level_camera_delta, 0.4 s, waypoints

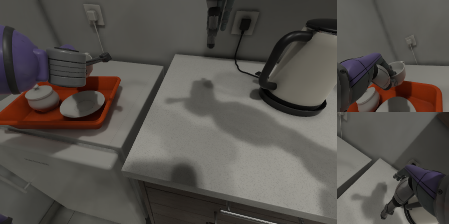R 99 109 378, 0 100 0, 22 0 98, 96, tips 15 -12 123, 21 106 124, 4 106 125, -13 107 122. L -289 248 471, -15 81 57, 61 53 -59, 0, tips 14 -35 124, 24 -48 125, 5 -51 124, -11 -43 56. Camera 315, 0 69 73, 100 0 0

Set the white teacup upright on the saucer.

R500500500500500500500 L512529429501489501500t504480493i496509496m500507496r500500500
